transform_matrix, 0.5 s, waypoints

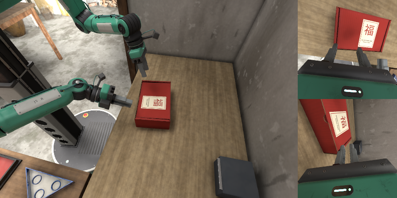R 468 -124 129, 93 -2 -37, 37 -1 93, 13. L 525 42 169, 26 -20 -94, -7 -98 18, 54. Base. Camera 596 -500 633, -7 62 -78, 100 7 -3
right matrix: 0.018 0.374 0.927 0.468 1.000 -0.009 -0.015 -0.124 0.003 0.928 -0.374 0.129; gripper: 0.013
left matrix: 0.961 -0.074 0.265 0.525 -0.021 -0.980 -0.197 0.042 0.274 0.184 -0.944 0.169; gripper: 0.054
base: 0.000 0.000 0.000

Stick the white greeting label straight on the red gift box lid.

right matrix: 0.016 0.604 0.797 0.455 1.000 -0.014 -0.010 -0.219 0.005 0.797 -0.604 0.172; gripper: 0.074
left matrix: 0.885 -0.102 0.454 0.481 -0.020 -0.983 -0.184 0.094 0.465 0.154 -0.872 0.187; gripper: 0.110
